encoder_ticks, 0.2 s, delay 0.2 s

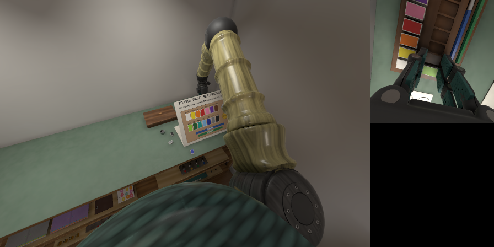R joints 116 26 -16 71 -6 -41 75, 792 -679 42, -3 -13 -99, -98 18 1, 29. Torso joints 659. Base. Head -33 48. Camera 116 -44 726, 56 -37 -74, -55 -83 0
3367,2339,1867,2851,1978,1584,2903,29,659,0,0,2048,1667,2590

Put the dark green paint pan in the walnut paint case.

3367,2339,1867,2850,1978,1584,2904,44,659,0,0,2048,1668,2590
